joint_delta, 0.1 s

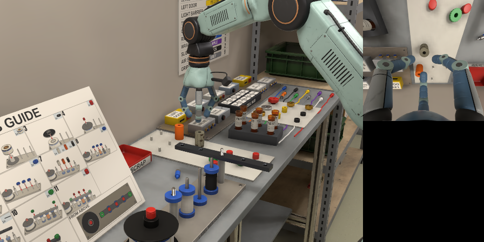R joints 21 32 71 4 68 -83, 538 -203 106, 0 1 -100, 48 88 1, 41, tips 0 -29 146, 25 15 147, -25 14 147. Torso joints 212. Base. Camera -57 858 543, 49 -80 -35, -85 -52 0

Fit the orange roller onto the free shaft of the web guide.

R496561342497599511499t500499500i500500500m500500500 B500500500
